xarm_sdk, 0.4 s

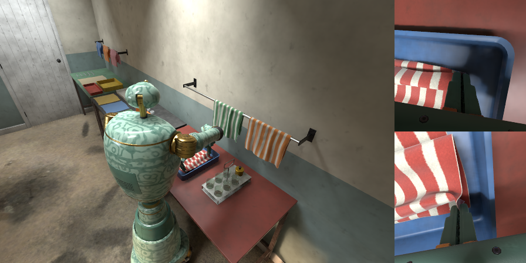R 544 -177 57, -4 -18 -98, 92 -40 3, 2. L 289 -85 51, 22 -34 -92, -80 47 -36, 2. Base. Camera -636 -635 1084, 75 36 -55, 45 -89 2
right.set_servo_cartesian([543.7, -176.8, 57.1, 178.1, 10.3, 65.9])
right.set_gripper_position(14)
left.set_servo_cartesian([289.3, -84.7, 51.4, -158.3, -9.7, -124.5])
left.set_gripper_position(15)
base.move(0.0, 0.0, 0.0)

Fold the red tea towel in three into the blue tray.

right.set_servo_cartesian([544.8, -174.2, 54.4, 178.5, 9.9, 66.0])
right.set_gripper_position(1)
left.set_servo_cartesian([290.4, -83.7, 48.9, -158.3, -9.8, -124.5])
left.set_gripper_position(24)
base.move(-0.1, -0.2, 0.0)
